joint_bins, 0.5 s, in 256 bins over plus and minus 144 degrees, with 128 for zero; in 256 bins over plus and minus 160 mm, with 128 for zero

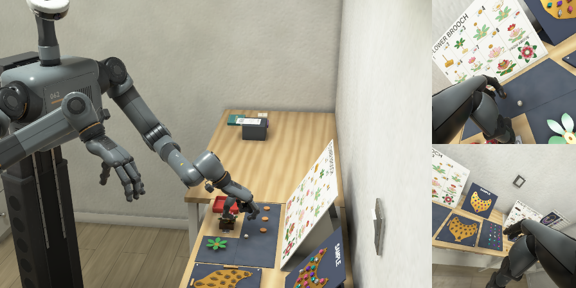R joints 31 67 -17 131 54 -90 52, 540 -239 356, 0 0 -100, 100 0 0, 96, tips 17 -13 122, 29 106 123, 6 107 125, -18 107 121. L joints 22 22 -33 86 -4 -79 71, 620 215 60, -1 1 -100, -83 -56 1, 27, tips 17 -17 110, 27 -75 109, 6 -44 74, -13 -40 67. Torso joints 738. Base. Camera 1413 -1120 967, -51 77 -38, 84 55 -2

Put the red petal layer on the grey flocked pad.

128 128 128 128 128 128 128 255 128 128 128 128 128 128 128 128 128 128 128 128 122 137 128 138 137 137 114 72 128 128 126 128 131 127 128 129 128 128 129 128 128 128 128 128
